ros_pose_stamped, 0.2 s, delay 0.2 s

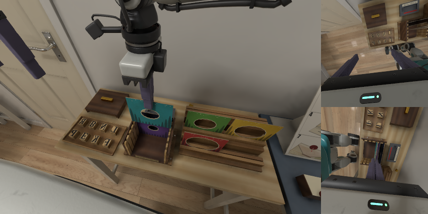R 383 129 234, 1 0 -100, 100 6 1, 1. L 315 442 336, 0 0 -100, 0 -100 0, 128. Base. Camera 144 22 520, 62 19 -76, 29 -96 0
right_pose: {position: {x: 0.3831, y: 0.1292, z: 0.2337}, orientation: {x: 0.684, y: 0.729, z: 0.001, w: 0.003}}
right_gripper: {position: 0.0007}
left_pose: {position: {x: 0.3153, y: 0.4424, z: 0.3365}, orientation: {x: -1.000, y: 0.000, z: 0.000, w: 0.000}}
left_gripper: {position: 0.1280}
base: {forward: 0.0000, left: 0.0000, turn_left: 0.000}

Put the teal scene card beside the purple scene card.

right_pose: {position: {x: 0.3827, y: 0.1298, z: 0.2088}, orientation: {x: 0.684, y: 0.730, z: 0.001, w: 0.003}}
right_gripper: {position: 0.0000}
base: {forward: -0.0001, left: -0.0001, turn_left: 0.000}
